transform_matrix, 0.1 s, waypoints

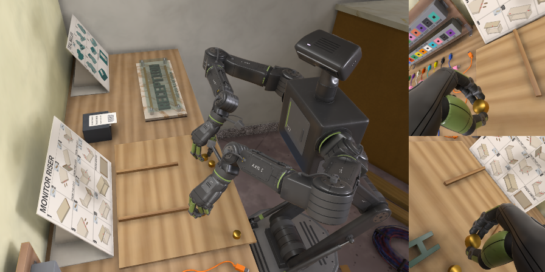R 424 -54 102, -4 -2 -100, 94 35 -4, 19, tips 15 31 124, 24 65 125, 6 65 126, -10 42 56, -22 41 51. L 487 202 121, 0 0 -100, -93 -36 0, 19, tips 15 -29 124, 24 -62 126, 6 -62 125, -10 -43 56, -22 -42 51. Base. Camera 626 847 984, -16 -74 -65, -98 20 1
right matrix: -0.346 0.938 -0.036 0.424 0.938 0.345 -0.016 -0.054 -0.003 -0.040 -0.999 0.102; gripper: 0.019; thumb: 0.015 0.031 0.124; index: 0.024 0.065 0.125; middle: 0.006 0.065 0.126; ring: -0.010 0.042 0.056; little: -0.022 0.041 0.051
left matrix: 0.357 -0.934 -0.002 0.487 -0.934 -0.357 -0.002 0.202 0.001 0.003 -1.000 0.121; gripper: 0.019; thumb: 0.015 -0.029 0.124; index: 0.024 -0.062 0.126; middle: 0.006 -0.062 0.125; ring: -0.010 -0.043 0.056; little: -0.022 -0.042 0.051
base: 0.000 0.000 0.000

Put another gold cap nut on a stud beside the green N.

right matrix: -0.338 0.940 -0.049 0.424 0.941 0.338 -0.010 -0.055 0.008 -0.049 -0.999 0.119; gripper: 0.003; thumb: 0.017 0.048 0.119; index: 0.023 0.057 0.123; middle: 0.006 0.054 0.122; ring: -0.010 0.044 0.056; little: -0.021 0.041 0.051
left matrix: 0.357 -0.934 -0.010 0.487 -0.934 -0.357 0.000 0.201 -0.004 0.009 -1.000 0.121; gripper: 0.005; thumb: 0.017 -0.045 0.119; index: 0.022 -0.050 0.122; middle: 0.006 -0.058 0.123; little: -0.021 -0.041 0.051
